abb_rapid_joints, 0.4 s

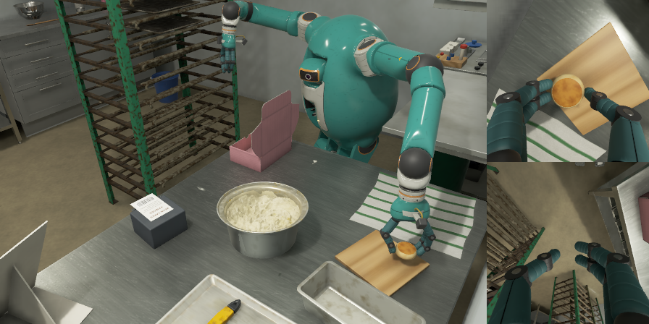R joints 86 73 -55 117 94 -96 -30, 429 -222 239, 18 1 -98, -8 100 0, 22, tips 0 -20 145, 12 18 146, -12 18 146. L joints 73 102 -115 55 -49 54 -66, 262 798 58, 2 15 -99, 92 -38 -4, 47, tips 0 33 145, 12 -31 146, -12 -32 147. Torso joints 482. Base. Camera 861 1380 790, -25 -81 -53, -95 32 -4
T_ROB_R: MoveAbsJ [85.9,72.7,-54.5,116.9,94.4,-95.6,-30.5], vmax, fine, tool0;
T_ROB_R: g_MoveTo 21.8;
T_ROB_R: Set_thumb [0.0,-20.4,145.4];
T_ROB_R: Set_index [11.5,18.4,146.2];
T_ROB_R: Set_middle [-11.5,18.4,146.2];
T_ROB_L: MoveAbsJ [72.9,101.5,-115.3,55.4,-49.0,53.8,-66.0], vmax, fine, tool0;
T_ROB_L: g_MoveTo 46.8;
T_ROB_L: Set_thumb [0.0,32.6,145.1];
T_ROB_L: Set_index [11.5,-30.5,146.3];
T_ROB_L: Set_middle [-11.5,-32.1,146.6];
Set_torso [481.9];
Set_base [0.0,0.0,0.0];

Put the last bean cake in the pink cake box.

T_ROB_R: Set_thumb [0.0,-20.2,144.7];
T_ROB_R: Set_index [11.5,18.8,146.3];
T_ROB_R: Set_middle [-11.5,18.8,146.3];
T_ROB_L: MoveAbsJ [85.4,104.1,-109.8,64.6,-66.7,63.8,-46.8], vmax, fine, tool0;
T_ROB_L: g_MoveTo 30.8;
T_ROB_L: Set_thumb [0.0,28.0,144.4];
T_ROB_L: Set_index [11.5,-26.7,145.3];
T_ROB_L: Set_middle [-11.5,-27.1,145.6];
